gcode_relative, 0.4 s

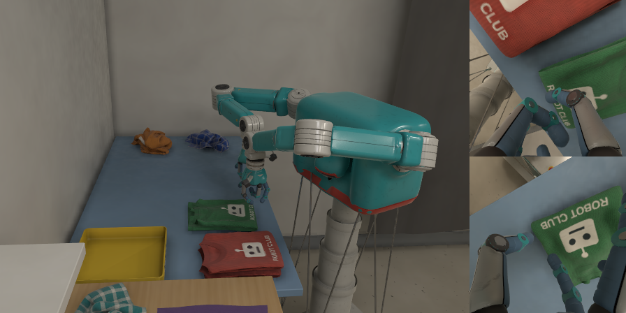R 293 -215 120, 0 0 -100, 100 -2 0, 28, tips 0 -33 123, 98 0 107, 0 8 123, -98 0 106. L 351 -73 114, 0 1 -100, 100 -2 -1, 25, tips 0 5 120, -17 0 79, 0 -33 123, -99 0 106. Base. Camera 990 984 786, -43 -82 -38, -89 45 4

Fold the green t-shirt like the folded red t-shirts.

T1 G91 G1 X-2.2 Y-2.5 Z-12.3 A-0.8 B-1.7 C0.0 S28.3
T2 G91 G1 X-0.6 Y-2.5 Z-11.9 A-0.6 B-1.9 C0.1 S24.7
